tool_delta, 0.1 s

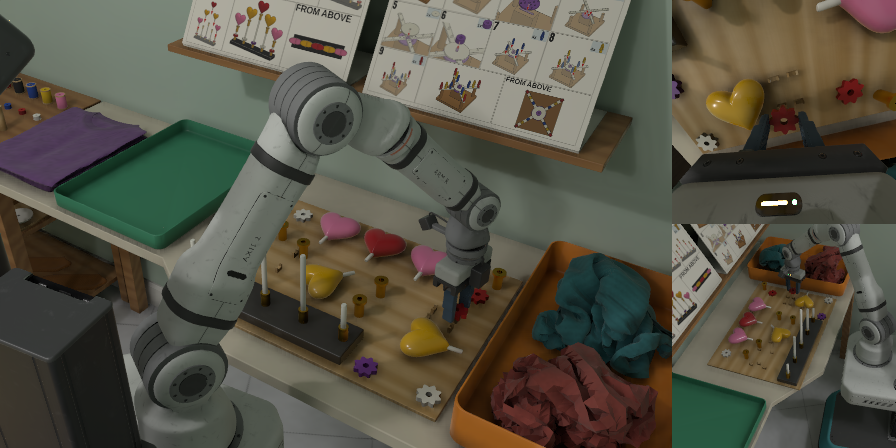R 238 840 953, 1 100 0, 67 0 74, 41. Base. Camera 1685, 1 57 82, 100 -2 0

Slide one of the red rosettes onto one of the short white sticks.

R527462476501500495490 B500500500
